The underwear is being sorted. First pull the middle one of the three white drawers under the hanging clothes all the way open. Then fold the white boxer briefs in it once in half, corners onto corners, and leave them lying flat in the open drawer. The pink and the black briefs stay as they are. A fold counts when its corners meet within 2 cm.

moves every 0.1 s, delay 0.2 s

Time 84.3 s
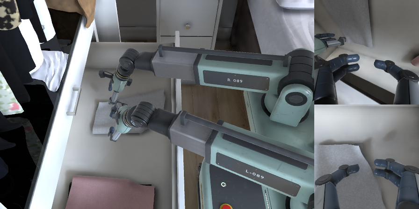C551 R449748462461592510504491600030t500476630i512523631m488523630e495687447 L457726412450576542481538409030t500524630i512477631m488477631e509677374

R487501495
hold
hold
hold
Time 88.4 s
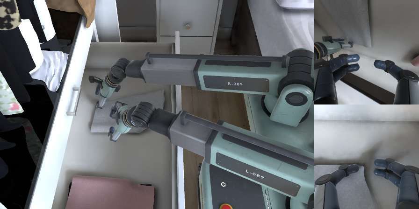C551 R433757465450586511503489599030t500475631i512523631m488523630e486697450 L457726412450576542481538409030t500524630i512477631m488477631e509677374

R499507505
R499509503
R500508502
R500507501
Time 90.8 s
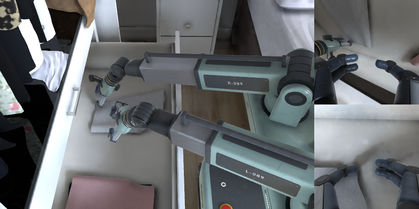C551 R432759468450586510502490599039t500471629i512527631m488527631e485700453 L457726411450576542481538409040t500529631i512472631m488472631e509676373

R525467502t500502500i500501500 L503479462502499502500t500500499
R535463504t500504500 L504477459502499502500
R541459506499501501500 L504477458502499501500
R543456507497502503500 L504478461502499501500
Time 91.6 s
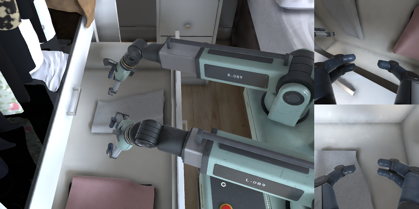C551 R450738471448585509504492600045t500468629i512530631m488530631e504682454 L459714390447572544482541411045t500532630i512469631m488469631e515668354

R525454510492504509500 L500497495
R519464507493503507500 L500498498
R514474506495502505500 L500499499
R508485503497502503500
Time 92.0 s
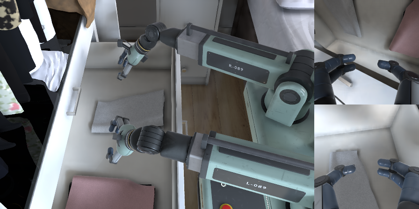C551 R460722474439579503509503600045t500468629i512530631m488530631e518671459 L460711385446571545482542411045t500532630i512469631m488469631e517667350

hold
R501497500
hold
hold
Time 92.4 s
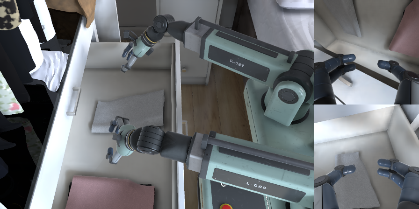C551 R463715476436577501511508599045t500468629i512531631m488530631e523667461 L460711385446571545482542411045t500532630i512469631m488469631e517667350

hold
hold
hold
hold
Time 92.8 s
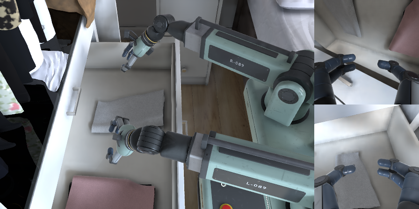C551 R463715476436577501512508599045t500468629i512530631m488530631e523667461 L460711385446571545482542411045t500532630i512469631m488469631e517667350

hold
hold
hold
hold
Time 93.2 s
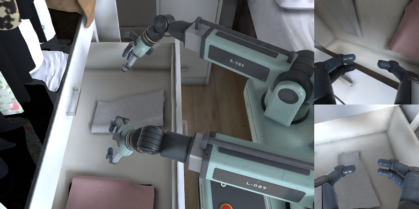C551 R463715476436577501512508599045t500468629i512530631m488530631e523667461 L460711385446571545482542411045t500532630i512469631m488469631e517667350

done
